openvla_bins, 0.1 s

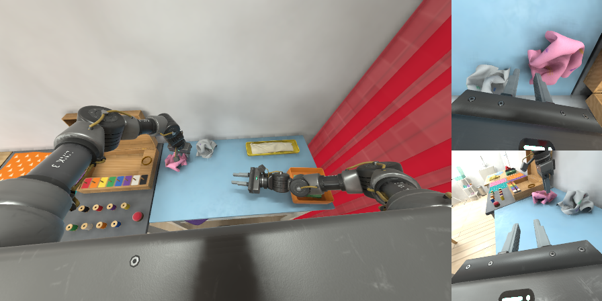R 44 136 726, -94 -1 34, 20 -82 54, 29. L -241 24 880, 0 44 90, -99 -15 8, 30. Base. Head -5 57. Camera 838, 0 -54 -84

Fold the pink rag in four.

128 128 128 128 128 128 67 128 127 129 128 132 139 69 128 128 128 128 128
